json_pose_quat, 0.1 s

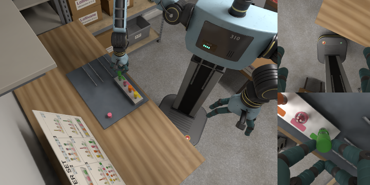R 261 -425 104, 2 0 -100, 28 -96 1, 16, tips 18 -16 131, 19 17 131, -19 7 130, -19 -4 131. L 434 126 371, 0 0 -100, 0 -100 0, 112, tips 19 66 131, 19 -66 131, -19 -66 131, -19 66 131. Base. Camera 830 -38 965, -48 -22 -85, -48 88 4
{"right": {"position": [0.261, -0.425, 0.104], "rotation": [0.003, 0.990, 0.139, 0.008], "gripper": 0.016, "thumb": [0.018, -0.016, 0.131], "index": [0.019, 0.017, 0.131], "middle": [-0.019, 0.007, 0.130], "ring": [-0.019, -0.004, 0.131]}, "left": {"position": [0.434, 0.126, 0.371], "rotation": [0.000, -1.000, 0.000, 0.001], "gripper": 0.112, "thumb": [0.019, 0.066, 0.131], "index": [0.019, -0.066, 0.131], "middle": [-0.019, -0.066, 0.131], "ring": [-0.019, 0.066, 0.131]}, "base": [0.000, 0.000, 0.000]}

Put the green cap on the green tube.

{"right": {"position": [0.260, -0.425, 0.098], "gripper": 0.001, "thumb": [0.018, -0.003, 0.126], "index": [0.019, -0.004, 0.122], "middle": [-0.019, -0.011, 0.121], "ring": [-0.019, 0.014, 0.120]}}
